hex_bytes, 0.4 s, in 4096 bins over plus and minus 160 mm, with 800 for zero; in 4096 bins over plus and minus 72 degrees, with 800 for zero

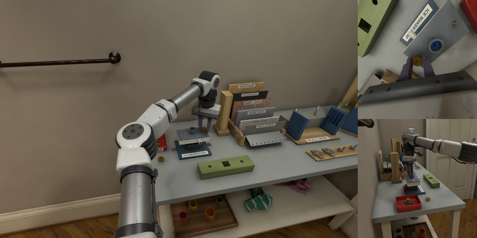R 114 436 603, 1 100 0, -92 1 40, 25. Camera 1341, 0 54 84, 100 0 0

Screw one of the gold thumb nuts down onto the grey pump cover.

80380B7F38038094A0AE1
